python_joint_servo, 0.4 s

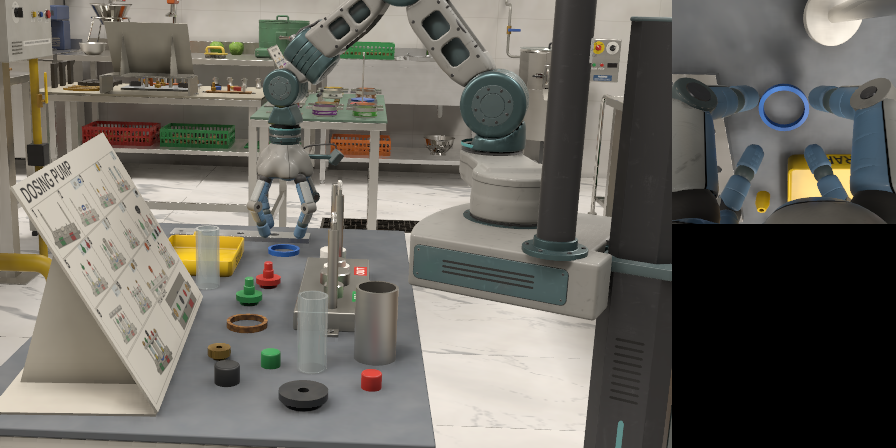R joints 55 -72 32 108 0 40 -57, 519 -29 54, 0 0 -100, 28 96 0, 70, tips 0 -45 157, 44 0 157, 0 44 158, -44 0 157. Torso joints 595. Base. Camera -407 1343 463, 49 -84 -24, -86 -51 3
arm.servo_j([0.967, -1.254, 0.551, 1.890, 0.000, 0.699, -1.000])
arm.gripper.move(0.070)
arm.move_thumb(0.000, -0.045, 0.157)
arm.move_index(0.044, 0.000, 0.157)
arm.move_middle(0.000, 0.044, 0.158)
arm.move_ring(-0.044, 0.000, 0.157)
torso.move(0.595)
base.move(0.000, 0.000, 0.000)

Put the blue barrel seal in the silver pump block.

arm.servo_j([0.958, -1.247, 0.630, 1.896, 0.000, 0.613, -1.004])
arm.move_middle(0.000, 0.045, 0.158)
